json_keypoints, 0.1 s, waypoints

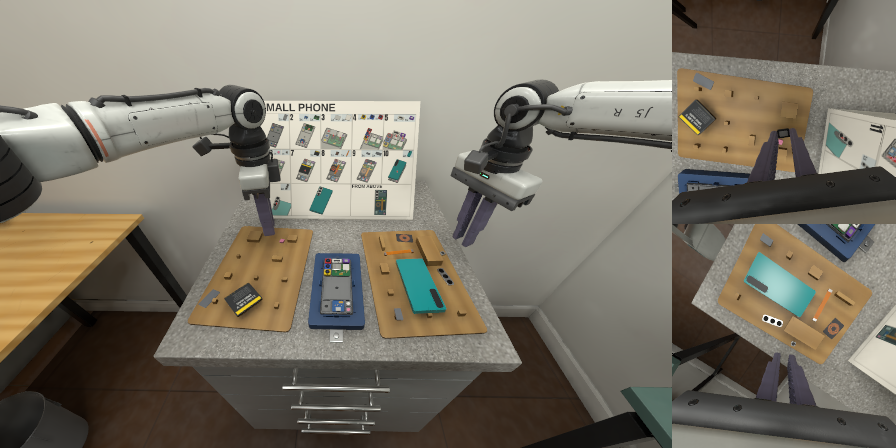R 531 -274 67, 0 0 -100, 90 44 0, 14. L 585 158 51, 0 0 -100, 98 21 0, 21. Base. Head 0 40. Camera 155 0 419, 76 0 -64, 0 -100 0
{"right": {"points": [531.0, -273.7, 187.0, 515.7, -281.3, 67.0, 546.6, -266.3, 67.0]}, "left": {"points": [584.7, 157.6, 170.7, 604.9, 162.5, 50.7, 564.4, 153.7, 50.7]}, "base": [0.0, 0.0, 0.000], "head": [0.000, 0.700]}

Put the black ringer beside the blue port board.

{"right": {"points": [531.1, -273.5, 187.1, 515.9, -281.1, 67.1, 546.8, -266.1, 67.2]}, "left": {"points": [542.9, 125.5, 180.7, 561.8, 130.6, 60.7, 523.5, 121.6, 60.7]}, "head": [0.002, 0.700]}
